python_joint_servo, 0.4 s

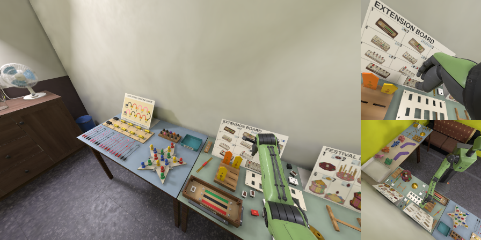R joints 38 21 71 -76 26, 661 -384 993, 2 -2 -100, 83 -56 3, 15, tips 15 32 124, 24 62 125, 7 62 125, -10 40 66. Torso joints 800. Base. Camera 138 9 1573, 81 8 -58, 10 -99 0
arm.servo_j([0.668, 0.365, 1.242, -1.321, 0.456])
arm.gripper.move(0.015)
arm.move_thumb(0.015, 0.032, 0.124)
arm.move_index(0.024, 0.062, 0.125)
arm.move_middle(0.007, 0.062, 0.125)
arm.move_ring(-0.010, 0.040, 0.066)
torso.move(0.800)
base.move(0.000, 0.000, 0.000)

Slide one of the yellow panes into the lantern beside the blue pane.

arm.servo_j([0.621, 0.271, 1.285, -1.273, 0.369])
